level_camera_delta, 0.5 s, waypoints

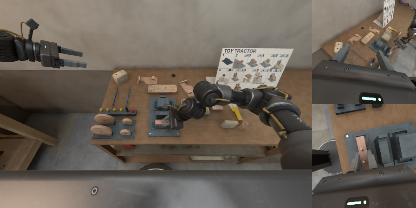R 49 568 275, -48 87 13, 0 -14 99, 21. L -318 288 434, 75 50 43, 50 0 -86, 80. Base. Head 0 55. Camera 1413, 0 82 57, 100 0 0

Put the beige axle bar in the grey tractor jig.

R496505504484501496489 L500500500 B500500500
